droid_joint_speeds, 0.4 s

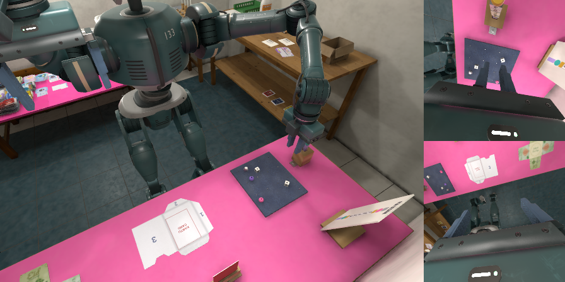R joints 152 34 -122 81 -44 106 -141, 416 -221 487, 0 0 -100, 0 -100 0, 110. L joints 109 48 -119 90 -77 76 -52, 504 289 153, 0 1 -100, 100 1 0, 23. Torso joints 376. Base. Camera 817 -159 702, -61 31 -73, 47 88 -3

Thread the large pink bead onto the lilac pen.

[0.00, 0.00, 0.00, 0.00, 0.00, 0.00, 0.00, 0.00, -0.34, -0.56, 0.04, -0.31, -0.05, -0.24, 0.28, 0.79, 0.001, 0.000, 0.000, 0.000]
